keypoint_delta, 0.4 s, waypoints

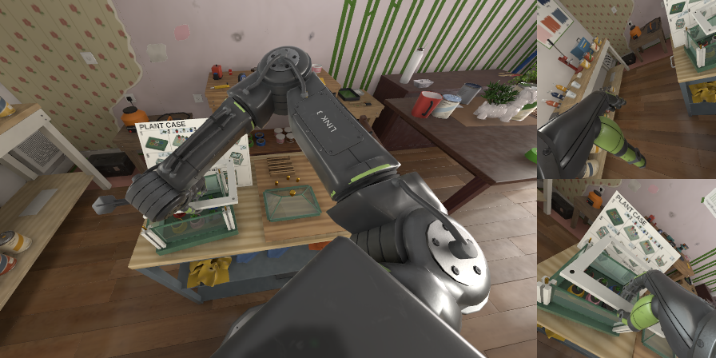R -214 419 286, -1 100 6, -20 -6 98, 18, tips 15 30 124, 23 63 125, 7 63 125, -10 43 56, -22 42 51. L -492 282 -143, 0 100 0, 63 0 -78, 96, tips 15 12 123, 21 -106 124, 4 -106 125, -13 -107 122, -28 -104 102. Base. Head -39 48. Camera 626, 0 74 67, 100 0 0

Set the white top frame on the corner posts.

R471512489498499516499500487t502521493i499489497m499488494r500499500l500500500 L500500500
